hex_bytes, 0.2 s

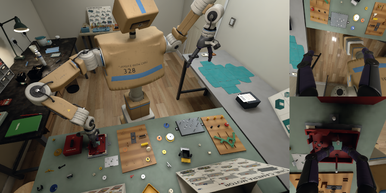R -322 854 426, 0 100 1, -20 -1 98, 20, tips 0 -18 146, 0 18 147. L 297 410 666, 0 100 0, -92 0 -40, 126, tips 0 75 146, 0 -74 147. Base. Camera 888, -1 71 70, 100 1 0

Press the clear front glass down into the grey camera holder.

806806841800800800D66800800800800800800800800800800800800000800800800800800800800800800
